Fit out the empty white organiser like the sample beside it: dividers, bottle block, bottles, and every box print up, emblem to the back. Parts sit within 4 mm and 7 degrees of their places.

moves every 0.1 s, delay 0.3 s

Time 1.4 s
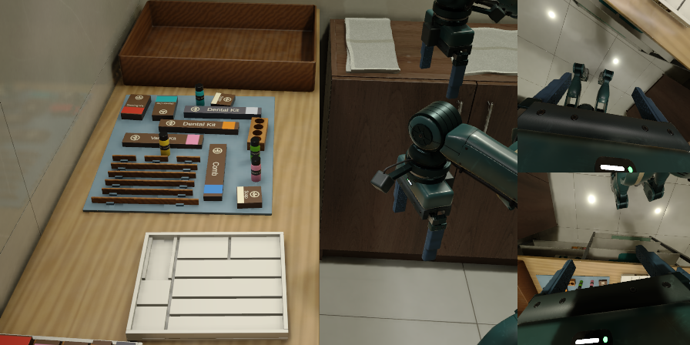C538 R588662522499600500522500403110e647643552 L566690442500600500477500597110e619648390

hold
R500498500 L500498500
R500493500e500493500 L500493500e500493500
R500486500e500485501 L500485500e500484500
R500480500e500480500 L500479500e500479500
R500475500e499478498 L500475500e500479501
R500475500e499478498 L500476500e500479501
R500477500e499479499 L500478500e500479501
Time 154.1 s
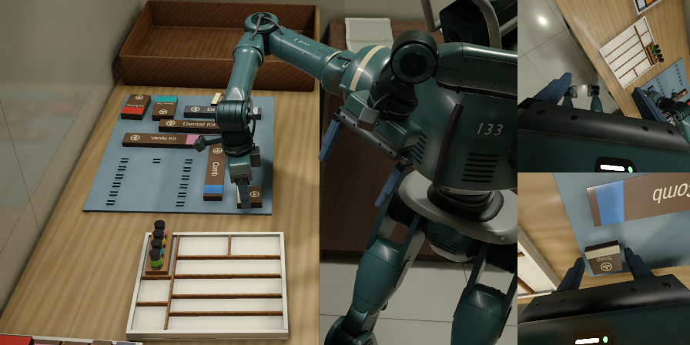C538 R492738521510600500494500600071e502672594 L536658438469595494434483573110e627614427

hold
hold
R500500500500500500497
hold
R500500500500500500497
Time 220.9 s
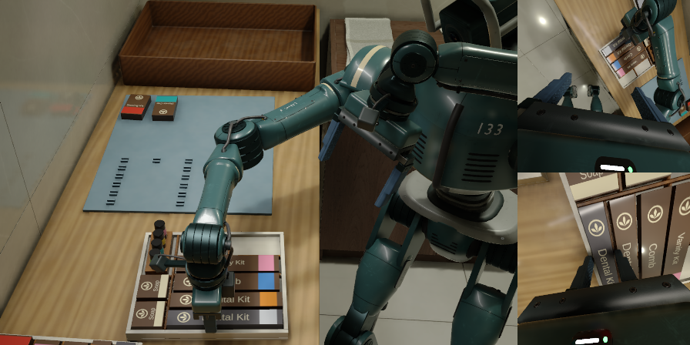C538 R478734432498599512499488599040e490685500 L536658438469595494434483573110e627614427

R500476500
R501480500
R501488500
R500495500
hold
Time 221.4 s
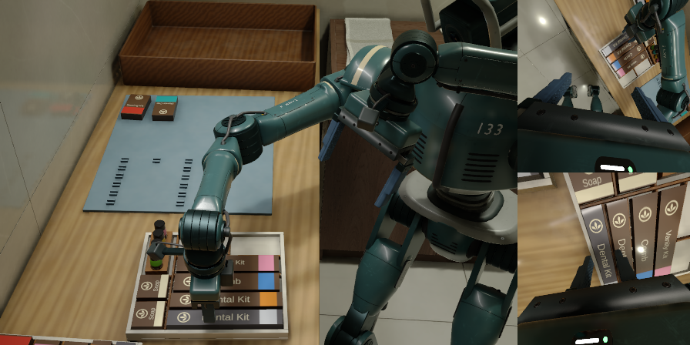C538 R478725432498599512499488599040e490681499 L536658438469595494434483573110e627614427

R500500500
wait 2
B494496500
B484490500
B472483500
B462476500
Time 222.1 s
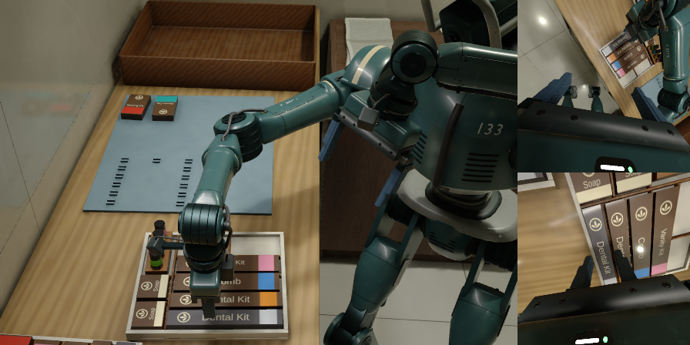C538 R478724432498599512499488599040e490680500 L536658439469595494434482573110e627614428

B455471500
B452469500
B450468500
R500500500 B451469500
B456472500
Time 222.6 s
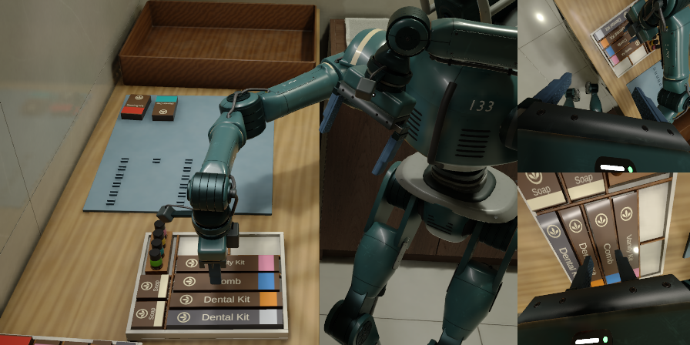C538 R480724458498599512499488599040e492680525 L538658464469595494434483573110e629614453

B462476500
B471482500
B482489500
B493496500
hold
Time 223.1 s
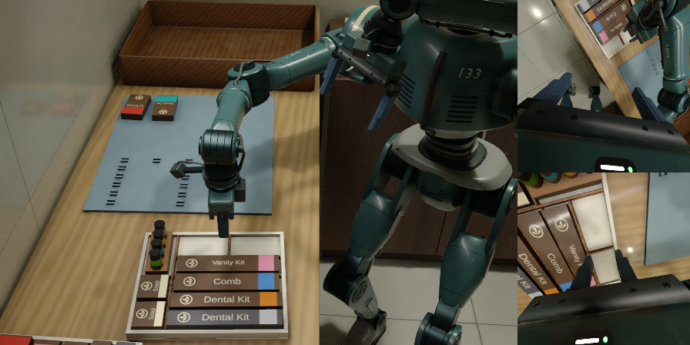C538 R482724486498599511499489599040e494680553 L540658492469595494434483573110e631614480

hold
hold
hold
hold
hold
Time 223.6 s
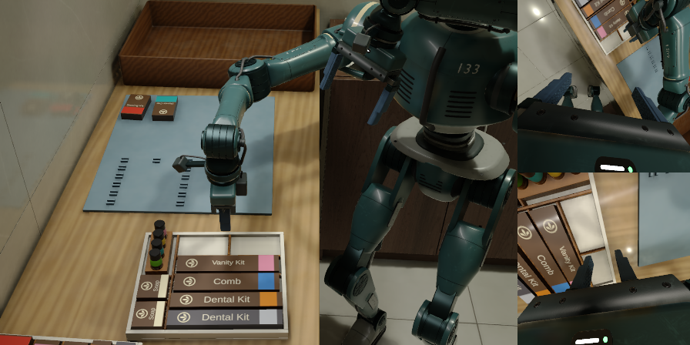C538 R482724487498599512499488599040e495680554 L541658493469595494434483573110e631614482

R499496502500501500500
R497492506500502500532
R492492515500505499500e491491517
R487495524499509499500e486491526
R482498535499513499500e483496536
R479500542499516498500
